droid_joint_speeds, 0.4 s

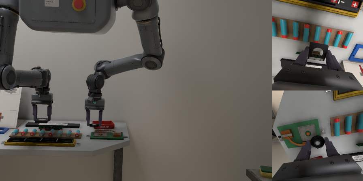R joints 43 14 -83 81 -74 -43 138, 349 -24 61, 1 0 -100, -17 98 0, 47. L joints -18 2 -7 108 17 -90 0, 321 231 76, 0 0 -100, -17 99 0, 57. Torso joints 654. Base. Camera -1198 -365 460, 99 9 -14, 10 -99 5

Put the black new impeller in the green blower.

[-0.10, 0.24, -0.04, 0.18, 0.16, -0.04, -0.12, 0.54, 0.00, 0.00, 0.00, 0.00, 0.00, 0.00, 0.00, 0.49, 0.000, 0.000, 0.000, 0.000]
